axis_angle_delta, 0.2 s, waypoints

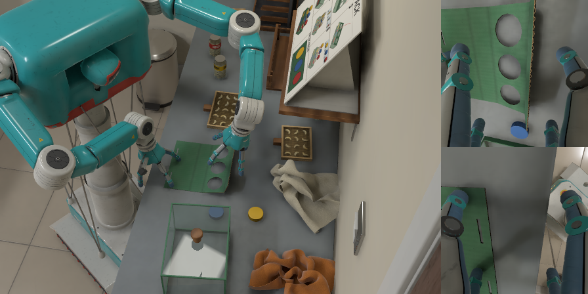R 348 22 0, 17 13 -98, -98 14 -15, 126, tips 0 -73 123, 72 0 123, 0 72 123, -72 0 123. L 497 180 88, -21 -16 -96, 11 98 -19, 122, tips 0 68 124, 72 0 125, 0 -67 124, -72 0 125. Base. Camera 1282 -580 1419, -47 44 -76, 68 73 0

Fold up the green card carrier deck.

right position: 0.0 -0.2 -0.9; rotation: -0.68 0.71 -0.17 2.5; thumb: 0.0 0.4 0.2; index: 0.0 0.0 0.0; middle: 0.0 0.0 0.0; ring: 0.3 0.0 0.1
left position: 0.1 0.1 -0.4; rotation: -0.39 -0.63 -0.67 0.5; gripper: 12.0; thumb: 0.0 -0.5 -0.1; index: -0.7 0.0 -0.2; middle: 0.0 0.2 -0.1; ring: 0.7 0.0 -0.2
base: 0.0 0.0 0.0
